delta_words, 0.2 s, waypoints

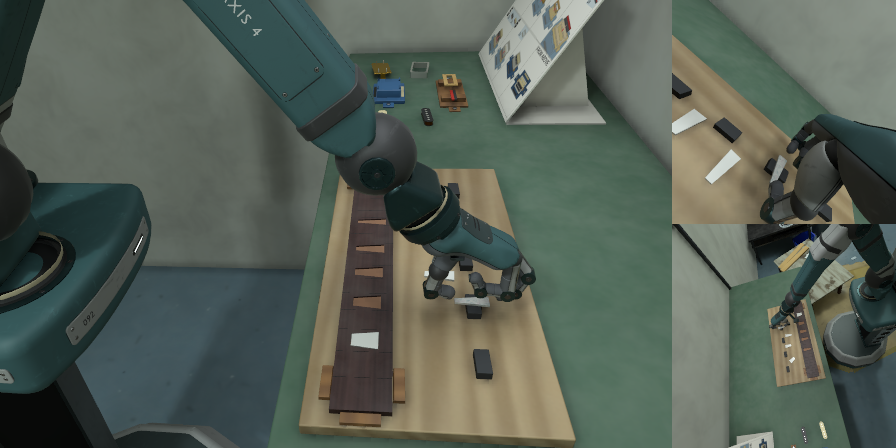R 141 441 450, 0 100 4, 100 0 -9, 28, tips 16 17 107, 16 77 108, 6 44 74. Base. Camera 470, -3 58 81, 100 5 0

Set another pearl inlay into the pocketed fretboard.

R left 1 down 6 near 1 tipaway 0 close 1t499500500i500500500m500500500 B500500500
